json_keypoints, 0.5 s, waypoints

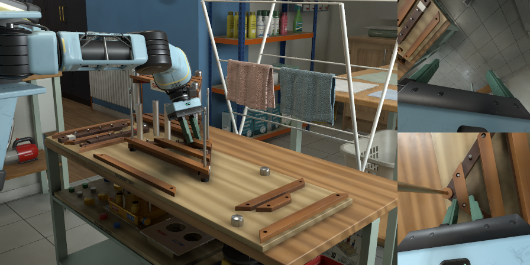R 597 -273 60, -4 -44 -90, -99 10 0, 25. L 409 368 273, 0 1 -100, -50 87 0, 110. Base. Camera -451 -1232 510, 71 64 -29, 67 -75 0
{"right": {"points": [602.3, -220.6, 168.2, 619.7, -275.2, 60.4, 574.6, -270.7, 60.4]}, "left": {"points": [408.4, 367.4, 393.0, 376.1, 424.4, 273.3, 441.2, 311.9, 272.7]}, "base": [0.0, 0.0, 0.000]}

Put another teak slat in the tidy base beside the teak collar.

{"right": {"points": [602.3, -220.5, 168.0, 627.1, -275.9, 60.2, 567.1, -269.8, 60.1]}, "left": {"points": [408.3, 367.5, 393.0, 376.0, 424.5, 273.2, 441.1, 312.0, 272.7]}}
